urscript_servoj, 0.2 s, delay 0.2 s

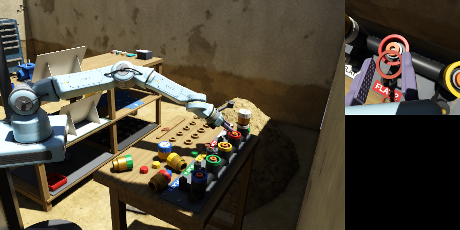R joints -1 74 -47 51 -81 -30 -47, 879 -214 125, 77 -18 -61, -23 -97 0, 41. Torso joints 583. Base. Camera 341 -1201 674, 25 88 -41, 97 -26 3
servoj([-0.0232, 1.2981, -0.8164, 0.8883, -1.4096, -0.5259, -0.8143])
rq_move(110)
set_torso([0.583])
set_base([0.000, 0.000, 0.0000])

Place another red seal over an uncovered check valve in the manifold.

servoj([0.0026, 1.3451, -0.8448, 0.7881, -1.4706, -0.5438, -0.6953])
rq_move(123)
